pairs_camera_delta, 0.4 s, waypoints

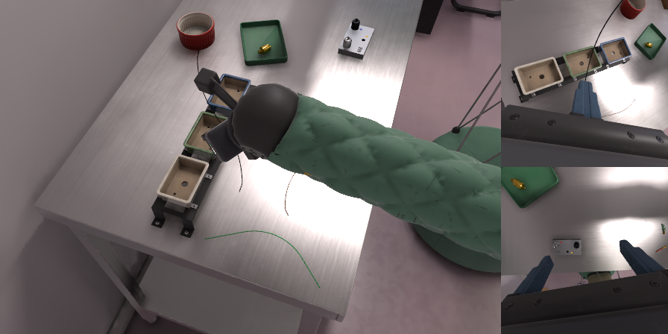R 205 -481 949, 3 56 83, 18 -82 55, 110. L -35 -57 720, -28 -2 96, 81 -55 22, 0. Camera 720, -2 -56 -83

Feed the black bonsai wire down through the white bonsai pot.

R: position x=+0 y=+0 z=+0 rotation rx=-0.1 ry=-0.1 rz=+0.0 | L: position x=-56 y=-1 z=-24 rotation rx=+11.4 ry=-9.1 rz=-10.5 grip=+1
